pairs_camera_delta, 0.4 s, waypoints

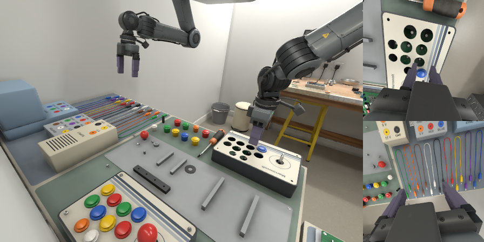R -250 -224 765, -14 93 35, -80 -31 51, 94. L 257 61 576, -4 88 48, 60 -36 71, 33. Base. Camera 400, 4 -88 -48

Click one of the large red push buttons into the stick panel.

R: position x=-1 y=+0 z=+0 | L: position x=-114 y=-43 z=+79 rotation rx=+0.0 ry=+0.1 rz=+0.0 | base forward=+0 left=+0 turn_left=+0.0
